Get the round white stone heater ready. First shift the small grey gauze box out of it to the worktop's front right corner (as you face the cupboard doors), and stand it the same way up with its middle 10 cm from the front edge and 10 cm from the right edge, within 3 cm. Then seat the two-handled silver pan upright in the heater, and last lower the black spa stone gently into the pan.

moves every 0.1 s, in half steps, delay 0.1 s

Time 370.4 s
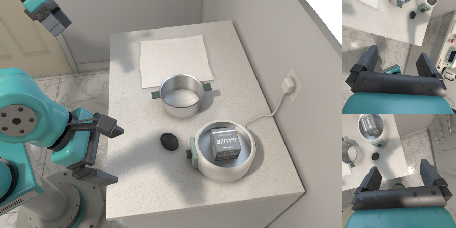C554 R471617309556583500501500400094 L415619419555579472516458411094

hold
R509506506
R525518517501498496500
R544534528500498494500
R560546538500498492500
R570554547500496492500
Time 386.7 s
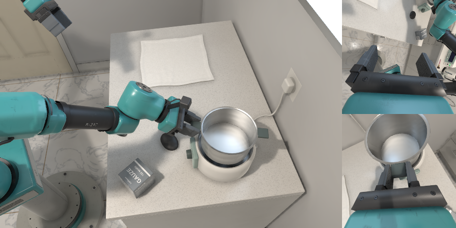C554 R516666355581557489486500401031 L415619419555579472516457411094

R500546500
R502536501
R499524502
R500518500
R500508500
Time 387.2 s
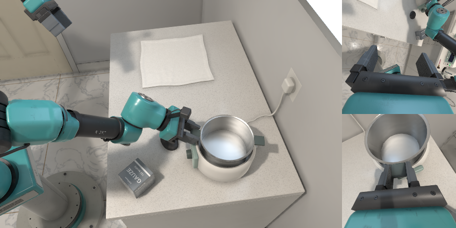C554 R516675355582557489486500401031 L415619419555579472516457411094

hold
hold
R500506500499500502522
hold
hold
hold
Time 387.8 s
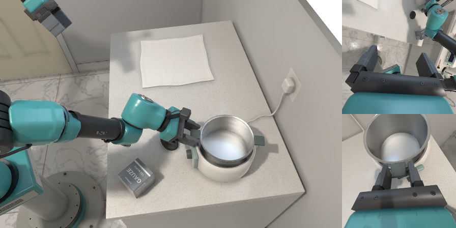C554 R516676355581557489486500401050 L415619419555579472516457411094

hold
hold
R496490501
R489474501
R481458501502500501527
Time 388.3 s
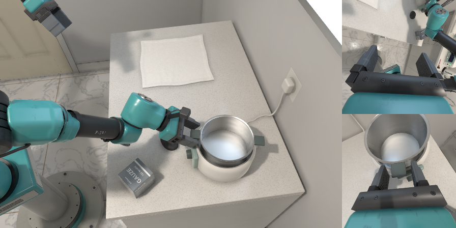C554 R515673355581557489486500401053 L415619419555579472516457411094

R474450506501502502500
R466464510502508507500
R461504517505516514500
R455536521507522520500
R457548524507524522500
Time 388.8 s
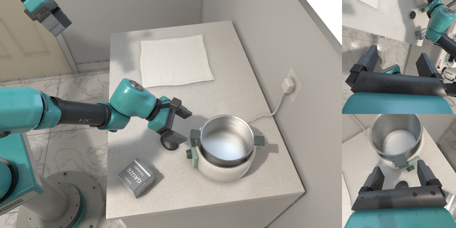C554 R505670358574565483476502403080 L415619419555579472516458411094

R457550524507526522500
R457550522507526522500
R460548520507524520500
R464542520506520518500
R471534515505516514500
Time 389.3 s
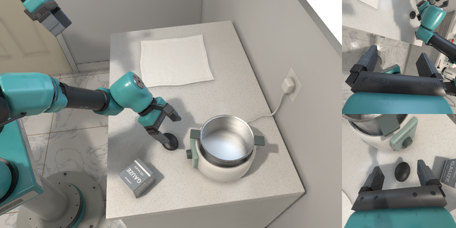C554 R494683364555579473455501411080 L415619419555579472516458411094

R481522510504512509500
R490512506502506507500
R495506503
hold
R500500500
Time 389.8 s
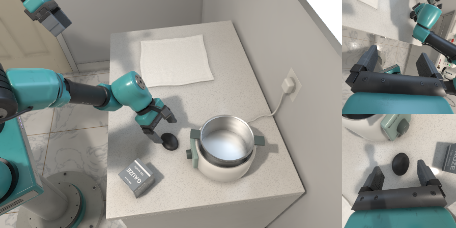C554 R491686366550582472450500413080 L415619419555579472516457411094

hold
R504506499
R510520494
R517532490
R520540489
R519540490
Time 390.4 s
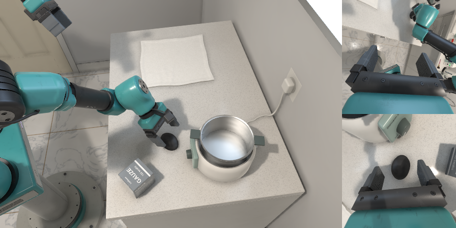C554 R494692364549582471450500413080 L415619419555579472516457411094

R517534492
R513528491
R510522494
R507514496
hold
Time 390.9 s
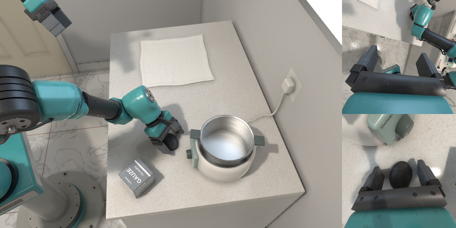C554 R498699362549582472450500413080 L415619419555579472516457411094

hold
hold
R500500500500500500495
hold
R500500500500500500495
hold
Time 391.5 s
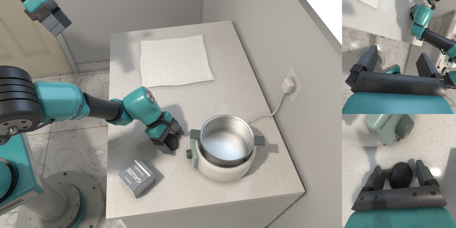C554 R498699362550582472450500413071 L415619419555579472516457411094

R500500500500500500495
hold
R500500500500500500495
hold
R500500500500500500495
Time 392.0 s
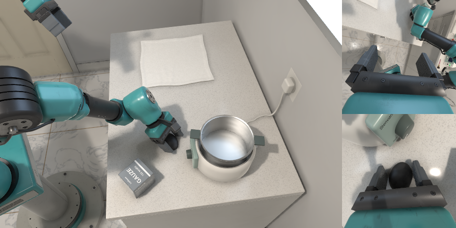C554 R498699362550582472450500413061 L415619419555579472516457411094

hold
R500500500500500500495
hold
R497490503
R490474506
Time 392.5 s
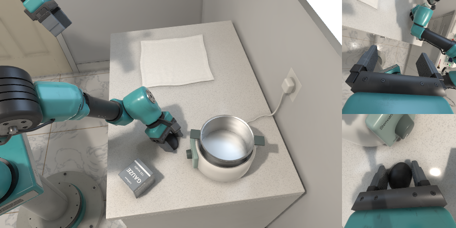C554 R498699362549582472450500413057 L415619419555579472516457411094

R483452510
R478434513
R473420516
R469408517
R476398514500498500500
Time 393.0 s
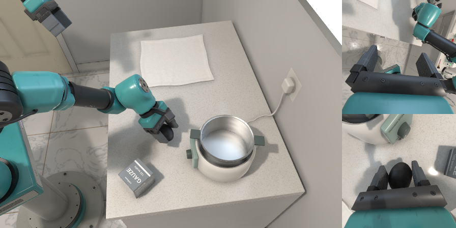C554 R492683365550582472450500413057 L415619419555579472516457411094

R496396509499492502500
R530418495499482504500
R569452481501474504500
R595480469501468504500
R602494467501466504500
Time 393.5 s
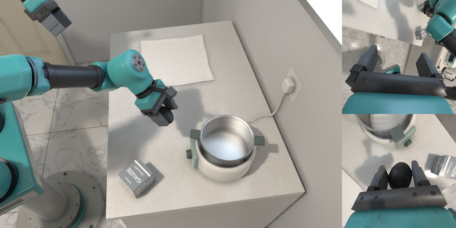C554 R500663364551584480464499407057 L415619419555579472516457411094

R604500465501468502500
R604504465501468502500
R597504468501468504500
R589504469501472504500
R573506476501478502500
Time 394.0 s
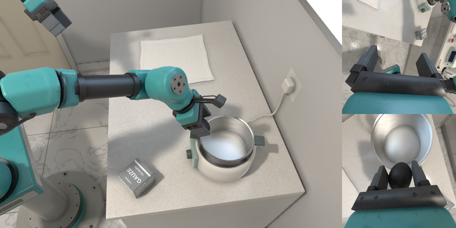C554 R527663355551586496493500400057 L415619419555579472516457411094

R552504483499484502500
R527502491500490500500
R512500495
hold
hold
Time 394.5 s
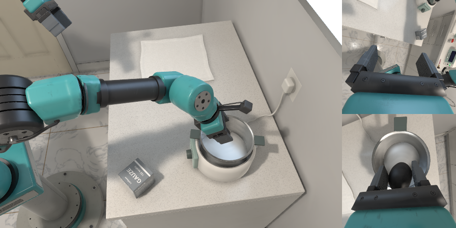C554 R537664352550587502504500400057 L415619419555579472516458411094

hold
R508516500
R520532501
R526544503
R524544504
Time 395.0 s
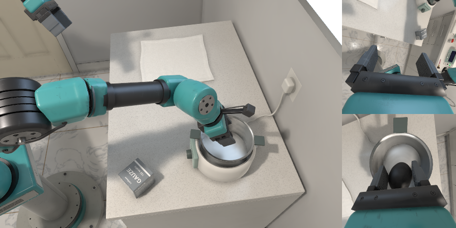C554 R540670352550587502504500400057 L415619419555579472516458411094

R522548502
R521550499
R521550499
R518546503
R512534501
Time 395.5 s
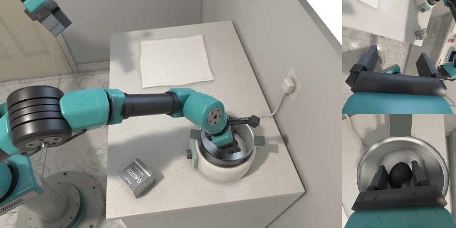C554 R546683352550587502504500400057 L415619419555579472516458411094

R508526500
R504518499
R500516500
R498514499
R500512500
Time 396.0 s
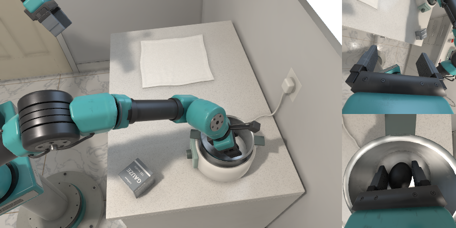C554 R547689352550587502504500400057 L415619419555579472516457411094

hold
hold
R500502500500500500490
R500498500500500500511
hold
hold
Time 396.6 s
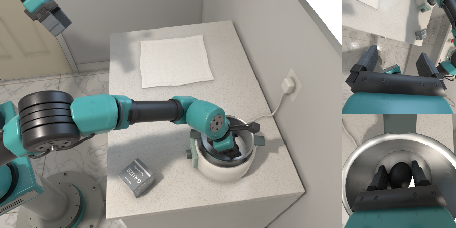C554 R547689352550587502504500400065 L415619419555579472516457411094

hold
R499498502
R492484500
R482466499
R476448498
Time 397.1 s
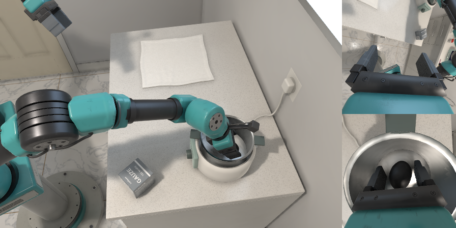C554 R545685352550586502504500400068 L415619419555579472516457411094

R471438499
R471434499
R469432500500500500526
R461422498501500498500
R451414498500500494500
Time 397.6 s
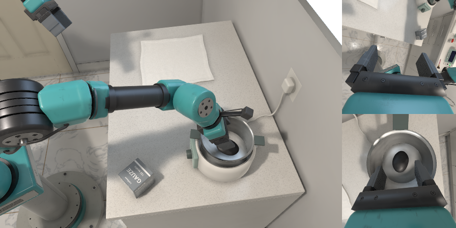C554 R536667352551586502504500400078 L415619419555579472516457411094

R439422496500500484500
R433438495501500473500
R435456495501500471500
R440466499501500473500
R452476500502500478500
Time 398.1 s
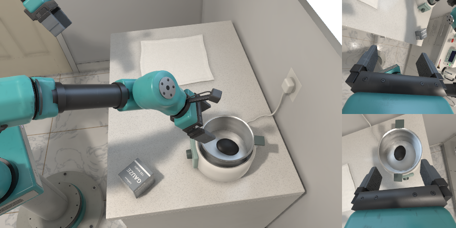C554 R520651351568573502503500400094 L415619419555579472516457411094

R465484501502498484500
R479492501501498490500
hold
hold
hold
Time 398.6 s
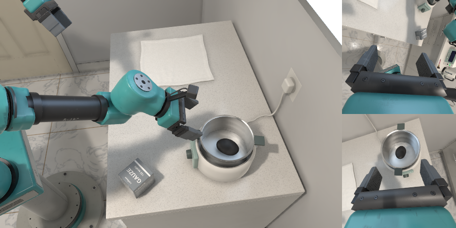C554 R514649351574567503504500400094 L415619419555579472516457411094

hold
hold
R500500500
hold
hold
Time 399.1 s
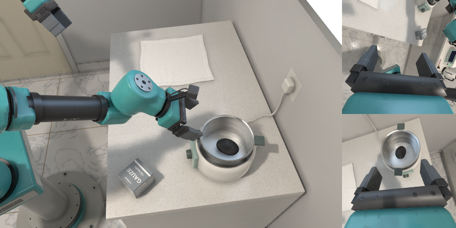C554 R514649351574567503504500400094 L415619419555579472516457411094

hold
hold
hold
hold
hold
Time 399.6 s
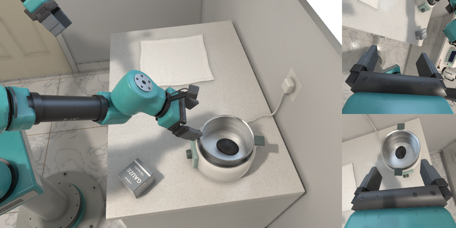C554 R514649351574567503504500400094 L415619419555579472516457411094

done
